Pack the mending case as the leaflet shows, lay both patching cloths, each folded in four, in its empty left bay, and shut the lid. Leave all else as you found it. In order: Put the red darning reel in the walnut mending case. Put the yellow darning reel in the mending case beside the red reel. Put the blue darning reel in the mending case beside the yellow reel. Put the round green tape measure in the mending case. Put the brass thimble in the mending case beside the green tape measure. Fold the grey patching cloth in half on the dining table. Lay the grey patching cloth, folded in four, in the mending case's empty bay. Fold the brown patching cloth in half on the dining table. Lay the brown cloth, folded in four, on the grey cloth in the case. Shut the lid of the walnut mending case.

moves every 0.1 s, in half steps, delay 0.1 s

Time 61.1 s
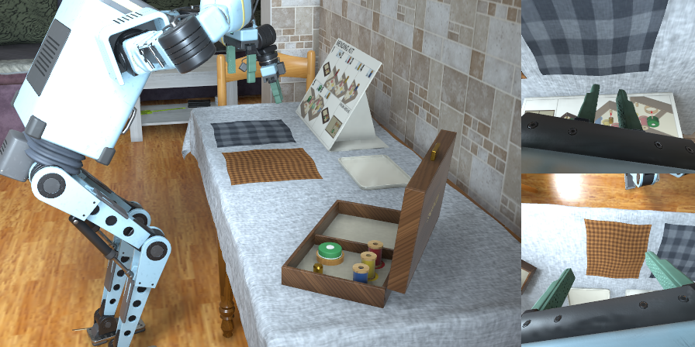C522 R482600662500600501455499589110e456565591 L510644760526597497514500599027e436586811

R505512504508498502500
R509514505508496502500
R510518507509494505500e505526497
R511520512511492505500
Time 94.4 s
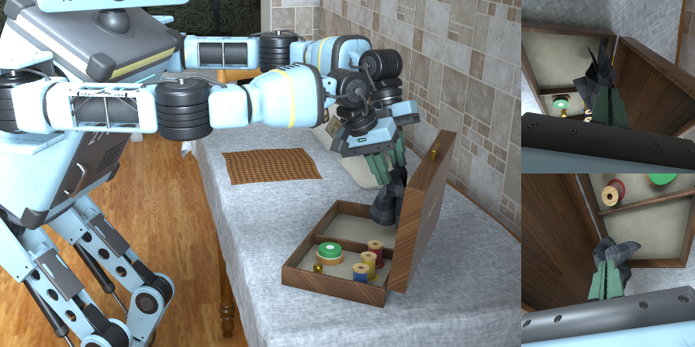C522 R558627548541591510416533543001e462580521 L568626565517591463584467457003e506580642

L502500499
hold
hold
hold
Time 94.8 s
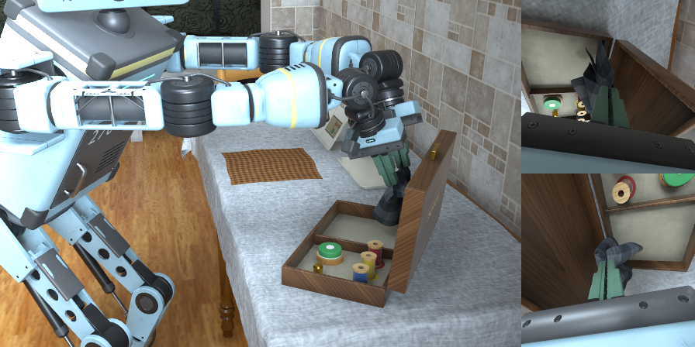C522 R561627547541591510414534538001e463580526 L569626565520591463586465462003e506580641

hold
hold
hold
hold
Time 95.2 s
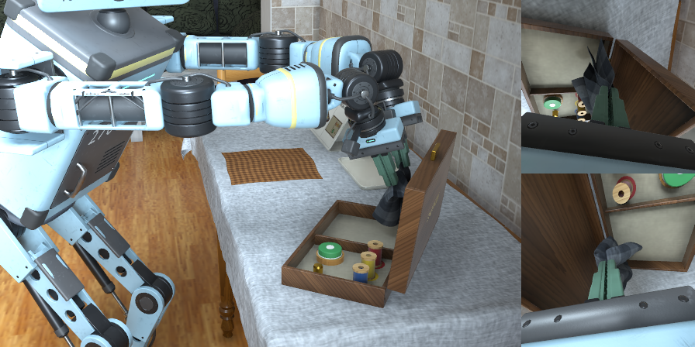C522 R561627547541591510414534538001e463580526 L569626565520591463586465462003e506580641

hold
hold
hold
hold
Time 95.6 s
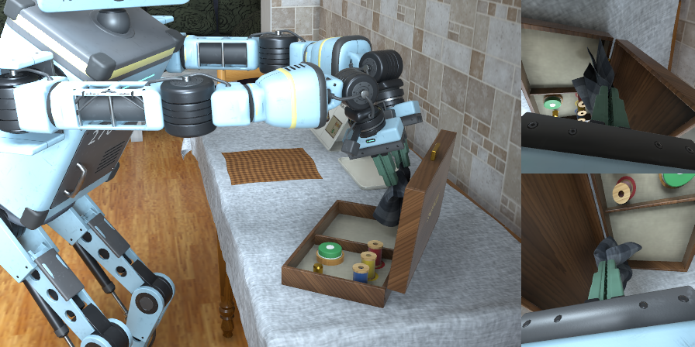C522 R561627547541591510414534538001e463580526 L569626565520591463586465462003e506580641

hold
hold
R500504500 L502504501
R501526502 L503524503499500502500
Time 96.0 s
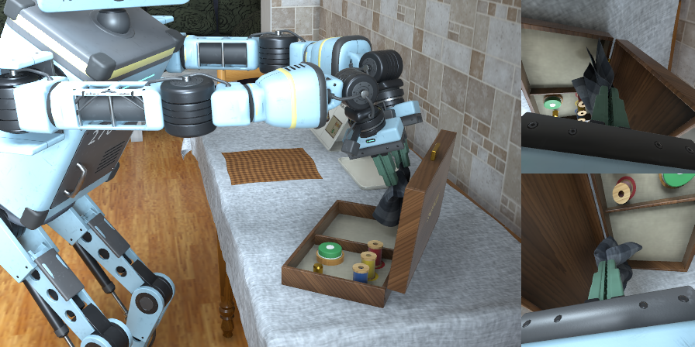C522 R561627547541591510414534538001e463580526 L569626565520591463586465462003e506580641

R503548505 L503548505
R502560509 L500560508
R495560511 L495562511
R479552515e492520464 L479552515499500502500
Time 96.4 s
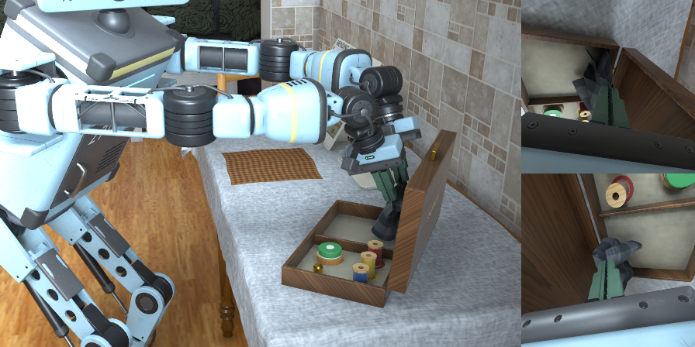C522 R561637549541591510414534538001e463585527 L569637566519591463586466462003e506585642

R464546516502502501500 L463546518
R457542519501500502500 L457542519
R456542521 L457542519501500502500
R456542521501500502500 L457542519
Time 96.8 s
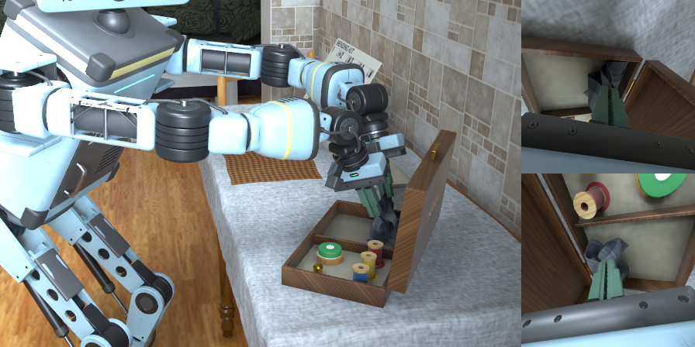C522 R553647552540591510414533538001e460589518 L562647570519591463586467462003e507590652

R457540519 L455542520501500504500
R457540519501500502500 L455540520
R457540519 L457540519e498510535
R464536516 L462538516e498508527
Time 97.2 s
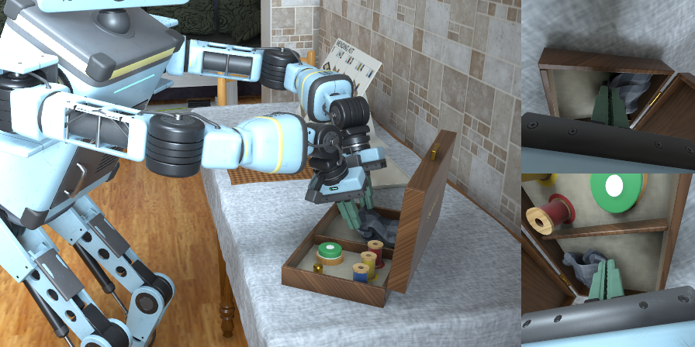C522 R543656557539592511414532539001e458593511 L552656574517592464587469462003e507594661

R469530514501498502500e495506488 L469528514499502502500
R481518507 L483516508
L495506503
hold
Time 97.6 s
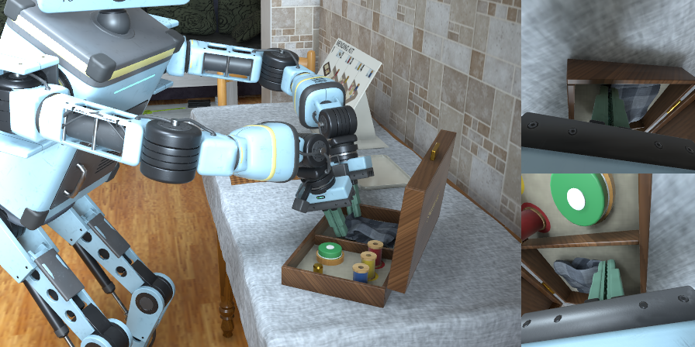C522 R538661559538592512413531539001e456595507 L547661577516592463587469461003e507596666

hold
R499502502500502500518 L500500500502500501516
R498502501 L498500501
R498500501
R498496501499498502500 L498498501
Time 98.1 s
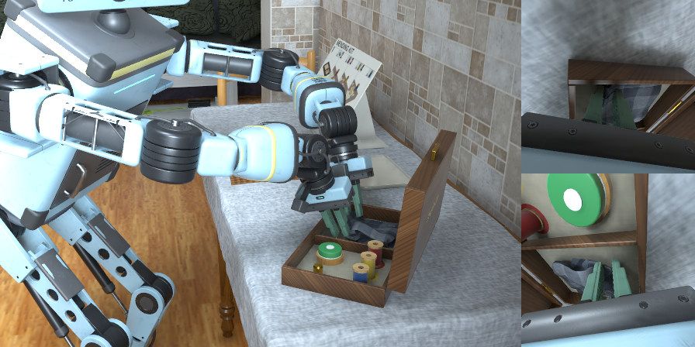C522 R538662559538592512414531539019e456595507 L546661577516592464587470461019e507596666

R488482507501500504500 L488484505501498502500
R480462513502502509500 L480464511504498507500
R487438509505500512500 L488438507507498512500
R499422502506500514500 L501422498506500514500
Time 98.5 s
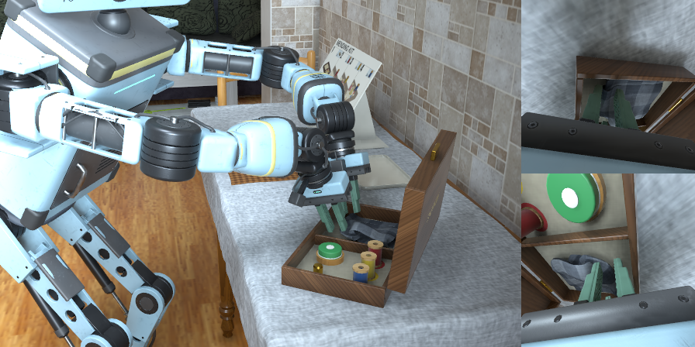C522 R535658561535593512413528540019e456593507 L544657578514593466588472461019e507593667

R507428496507500512500 L506428493505500512500
R507444498505500510500 L507444496505500510500
R504468499 L504470499
Re505486506
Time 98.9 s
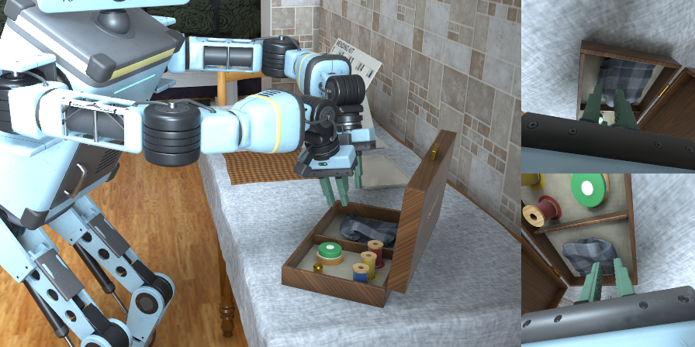C522 R536643560527595516410518541019e457587508 L545643578505595470590482460019e508587663

L500502500
R500500500500500500500
hold
hold
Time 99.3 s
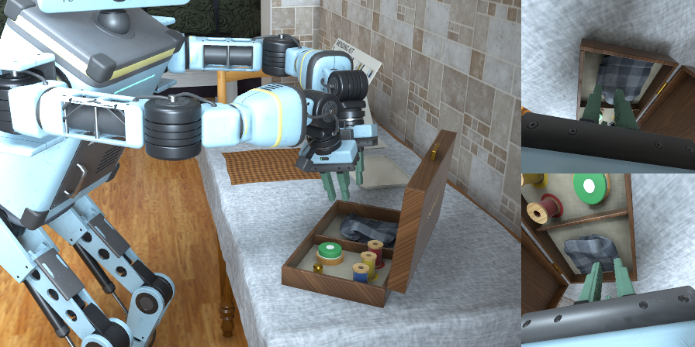C522 R536641560526595516410517541019e457585509 L545641577505595470590483460019e508586663

B500500503
B500500513
B499500527
B499500541
B499500553
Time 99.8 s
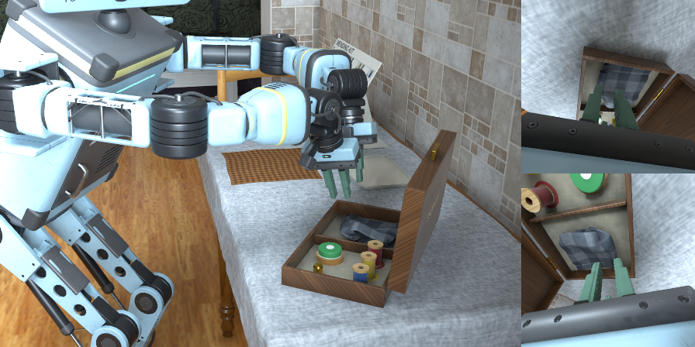C522 R538641566525595518409517537019e461585511 L546641584506595471592483464019e505586668

B499499562
B498499568
B498500572
B499500573
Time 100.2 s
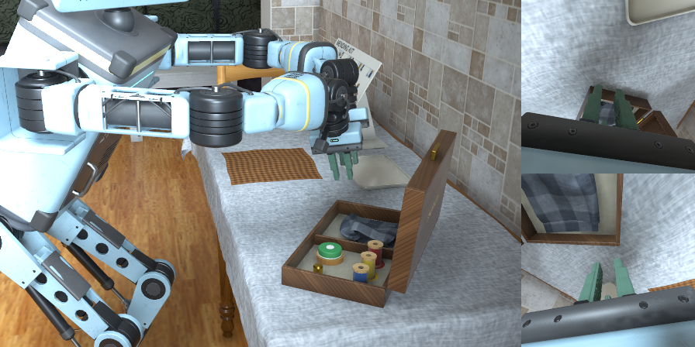C522 R542641595521595522404517520019e477585527 L547641613511595472597483481019e492586689

B499499570
B499499564
B499500556
B499500545
